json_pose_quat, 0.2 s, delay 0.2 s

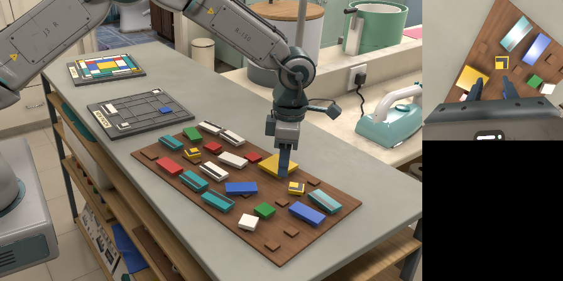R 652 -151 60, -1 0 -100, -64 -77 1, 43. Base. Camera 158 -732 561, 41 76 -51, 88 -48 0
{"arm": {"position": [0.652, -0.151, 0.060], "rotation": [0.002, 0.940, -0.340, -0.004], "gripper": 0.043}, "base": [0.000, 0.000, 0.000]}

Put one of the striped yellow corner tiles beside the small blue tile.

{"arm": {"position": [0.661, -0.192, 0.055], "rotation": [0.001, 0.929, -0.370, -0.004]}}
